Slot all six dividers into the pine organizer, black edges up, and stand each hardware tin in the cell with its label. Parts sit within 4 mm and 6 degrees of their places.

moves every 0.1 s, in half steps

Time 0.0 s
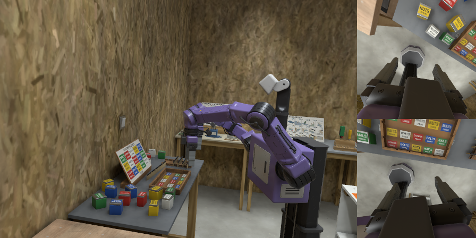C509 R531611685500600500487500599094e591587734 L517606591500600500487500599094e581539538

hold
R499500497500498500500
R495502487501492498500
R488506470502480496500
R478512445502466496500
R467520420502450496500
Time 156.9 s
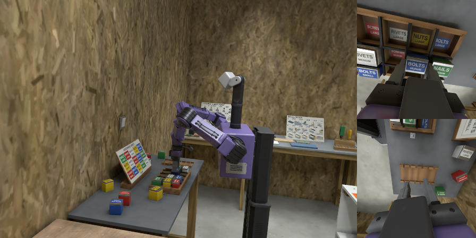C509 R505618768500600499400500494037e576586808 L501655705500600500521500598056e513559632

L500460500
L486466487501502503500
L468478469502504505500e496490463
L440488440504510511500e490494438
L415492417504514515519e487496416
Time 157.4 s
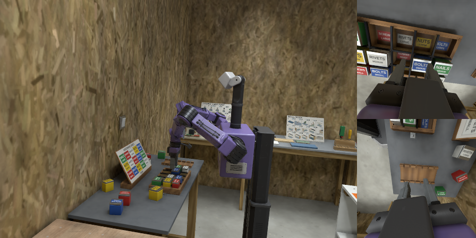C509 R506618768500600499400500494037e576586808 L496649700497600501524500597056e514556627

L396492397506518520500e490498400
L385490388505518522500e494502393
L381492383507520523500e497508386
L379490382507520523500e500516385
L379492382508520524500e504524385
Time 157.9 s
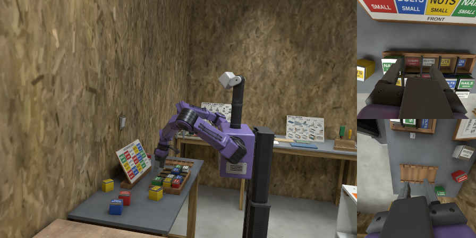C509 R506618768500600499400500494037e576586808 L473647678483598507537499593075e512557606

L379492382508520524500e507532388
L379492382509520522500e512538392
L378490384509520522500e513546398
L375490385509520522500e513552409
L370488391511520523500e510558423
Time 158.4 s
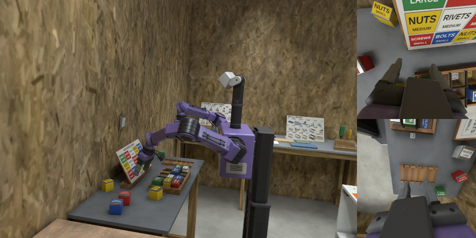C509 R506618768500600499400500494037e576586808 L449645656470594518550499587075e514565585

L363490401512518521500e503560444
L356490416512518521500e491564469
L350490439512518521500e476566500
L346490460511516519500e460568532
L362492487510514516500
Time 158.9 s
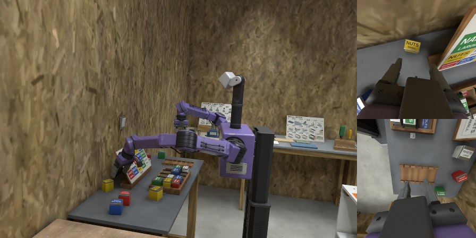C509 R506618768500600499400500494037e576586808 L421643642462588529560500580075e511578580

L388494511507510512500
L426506529
L459520540504502506500
L480536537
L492546525
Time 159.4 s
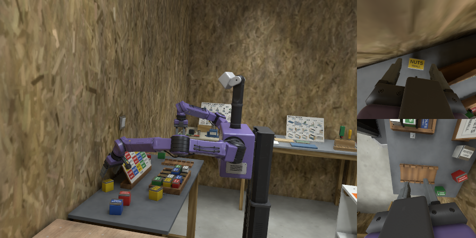C509 R506618768500600499400500494037e576586808 L408646646459585533563500578075e505585591

L498540513
L500526504500500500500
hold
hold
hold
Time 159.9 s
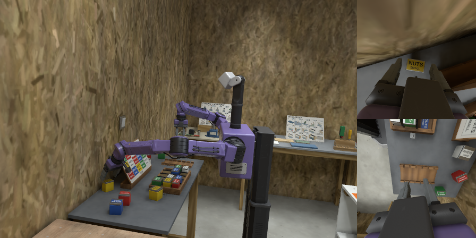C509 R506618768500600499400500494037e576586808 L408651648459585533563500578075e504588592

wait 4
L499498502
hold
hold
hold
L501524498
